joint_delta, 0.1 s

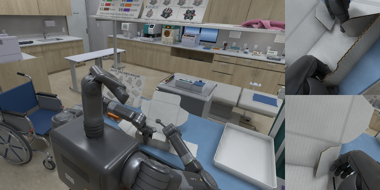R joints 51 26 -58 99 19 -73 73, 562 -65 29, 17 26 -95, 98 -17 13, 44, tips 16 21 124, 20 82 125, 4 78 125, -12 79 122, -28 81 110. L joints 82 28 -97 110 53 -77 84, 432 43 17, -20 0 -98, -98 7 20, 0, tips 17 -43 121, 20 -57 123, 4 -54 121, -12 -52 120, -28 -58 109. Torso joints 307. Base. Camera -287 -373 788, 75 48 -45, 56 -83 4

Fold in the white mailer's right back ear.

R505479493480485481509480t500513497i501491499m500496499r500502500l500502499 L495497497495500504497500t503473485i500515494m500502499r500497500l500500500 B500500500
